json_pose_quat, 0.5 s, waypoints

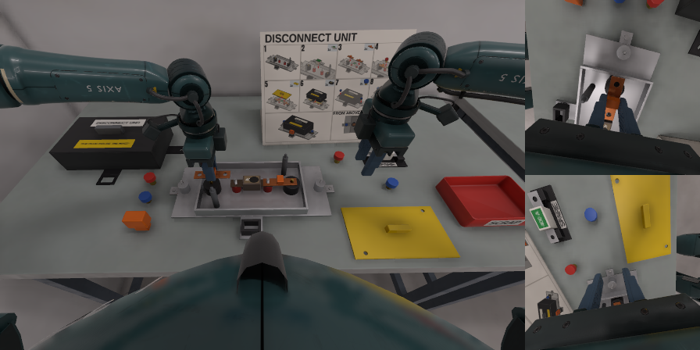R 429 -219 116, 0 0 -100, -100 -1 0, 35. L 440 118 76, 0 0 -100, 100 1 0, 21. Base. Head 0 50. Camera 106 0 459, 64 0 -77, 0 -100 0
{"right": {"position": [0.429, -0.219, 0.116], "rotation": [0.002, 0.710, -0.704, 0.000], "gripper": 0.035}, "left": {"position": [0.440, 0.118, 0.076], "rotation": [0.002, -0.702, -0.712, 0.000], "gripper": 0.021}, "base": [0.000, 0.000, 0.000], "head": [-0.001, 0.873]}

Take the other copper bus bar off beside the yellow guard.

{"right": {"position": [0.445, -0.043, 0.075], "rotation": [0.002, 0.713, -0.701, 0.000]}, "left": {"position": [0.419, 0.296, 0.114], "rotation": [0.001, -0.705, -0.709, 0.000], "gripper": 0.012}}
